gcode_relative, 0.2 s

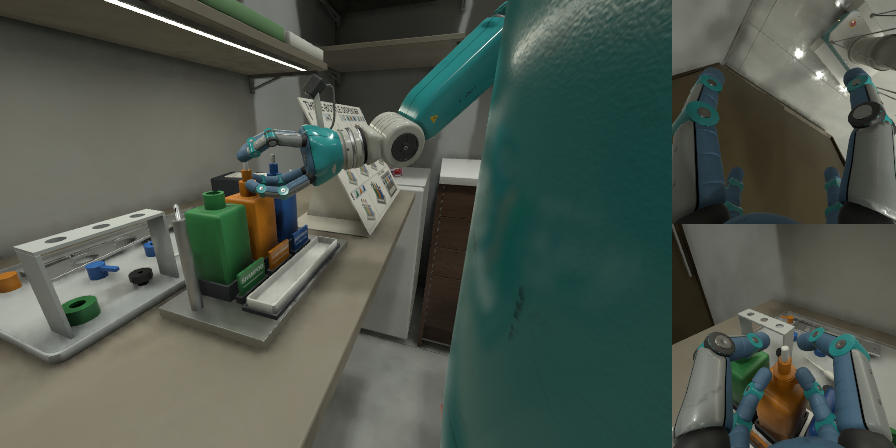R 416 -347 162, 71 69 -16, 43 -60 -68, 38, tips 0 -26 123, 25 0 122, 0 25 123, -26 0 123. L 358 397 278, 0 0 -100, 0 -100 0, 126, tips 0 73 123, 73 0 123, 0 -73 123, -73 0 123. Base. Head -60 20. Camera 123 -80 221, 47 -81 -35, -86 -51 0

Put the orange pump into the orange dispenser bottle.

T1 G91 G1 X0.0 Y0.0 Z0.0 A0.0 B0.0 C0.0 S40.7
T1 M100 (middle) 0.0 0.4 0.1
